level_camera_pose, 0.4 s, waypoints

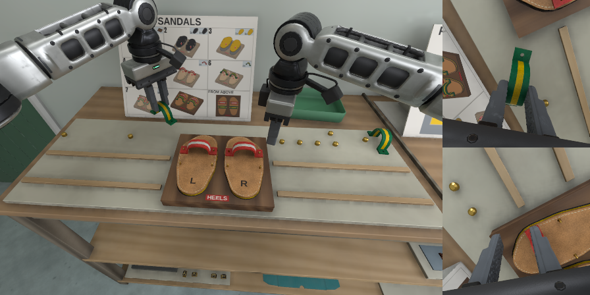R 123 322 357, 0 100 1, -34 1 -94, 36. L -162 307 459, 0 100 1, -65 1 -76, 23. Base. Head 3 46. Camera 426, 0 72 70, 100 0 0
R531580339500600501466501406036 L459577365500600501435501424023 B500500500 E500500

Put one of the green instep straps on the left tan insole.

R552580344500600501436501423036 L465573356500600500403500476017 E499500
